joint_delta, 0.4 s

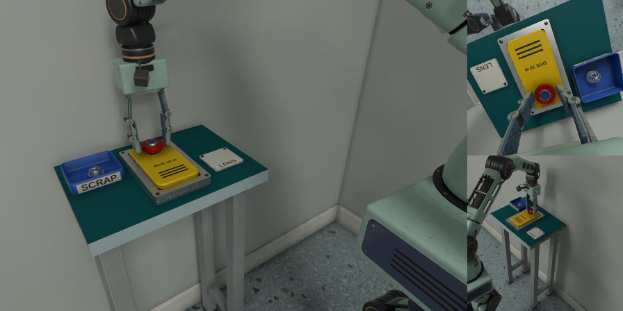R joints -26 52 4 69 -3 59 29, 577 291 61, -1 0 -100, -1 100 0, 57. Torso joints 307. Camera -88 455 406, 75 -43 -51, -50 -87 0

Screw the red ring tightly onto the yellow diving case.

R560506608503398504052500
